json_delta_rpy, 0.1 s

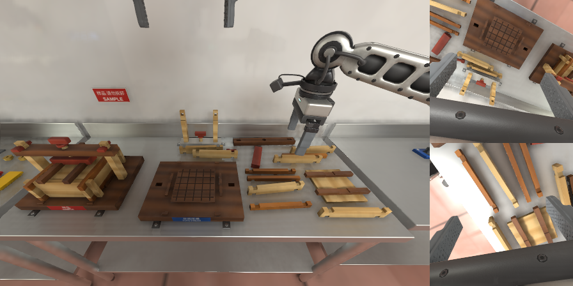R 410 -311 248, 0 0 -100, 91 -42 0, 110. L 403 -38 503, 0 0 -100, 0 100 0, 110. Base. Head -12 38. Camera 126 -18 493, 77 -17 -62, -21 -98 0

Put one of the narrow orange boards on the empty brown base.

{"base": {"forward": 5.4, "left": 0.0, "turn_left": -0.1}}
